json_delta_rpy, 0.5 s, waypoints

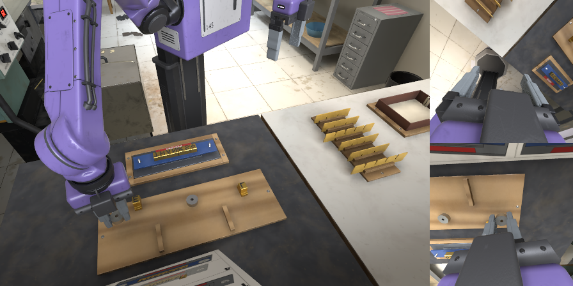R 396 -616 59, 0 0 -100, -36 -93 0, 24. L 416 -82 230, 0 0 -100, 0 -100 0, 94. Base. Camera 720 -665 526, -48 51 -71, 73 68 -1

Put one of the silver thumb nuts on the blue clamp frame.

{"right": {"position": {"x": -70.5, "y": 77.3, "z": 8.2}, "rotation": {"roll": -0.1, "pitch": 0.1, "yaw": 54.2}, "grip": 0.20}, "left": {"position": {"x": -0.3, "y": 0.0, "z": 0.2}, "rotation": {"roll": 0.0, "pitch": -0.1, "yaw": 0.0}}, "base": {"forward": 0.1, "left": 0.0, "turn_left": 0.0}}
